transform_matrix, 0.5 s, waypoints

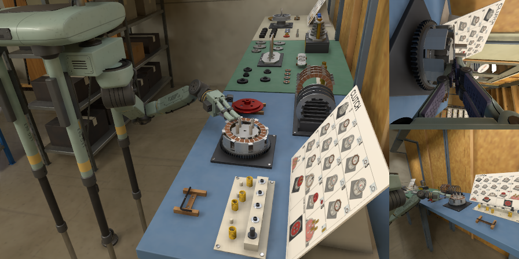R 636 48 91, 70 -70 -14, 10 -10 99, 2. Base. Camera 834 -919 605, -29 82 -49, 95 29 -8
matrix: 0.710 0.100 0.697 0.636 0.704 -0.101 -0.703 0.048 0.000 0.990 -0.142 0.091; gripper: 0.002
base: 0.000 0.000 0.000

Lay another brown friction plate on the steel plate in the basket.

matrix: 0.710 0.098 0.697 0.632 0.704 -0.099 -0.703 0.052 0.000 0.990 -0.140 0.094; gripper: 0.009
